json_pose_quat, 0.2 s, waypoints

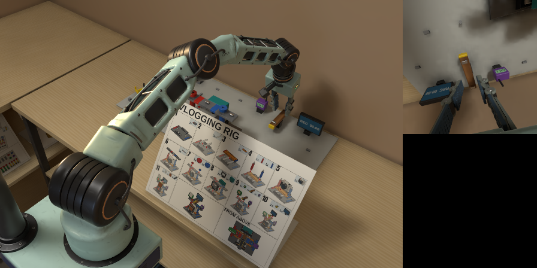R 807 -27 93, 34 0 -94, -1 100 0, 36. Base. Camera -197 -388 912, 60 41 -69, 61 -79 5
{"arm": {"position": [0.807, -0.027, 0.093], "rotation": [0.173, -0.006, 0.985, -0.001], "gripper": 0.036}, "base": [0.000, 0.000, 0.000]}

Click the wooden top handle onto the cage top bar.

{"arm": {"position": [0.806, -0.027, 0.094], "rotation": [0.176, -0.005, 0.984, -0.002]}}
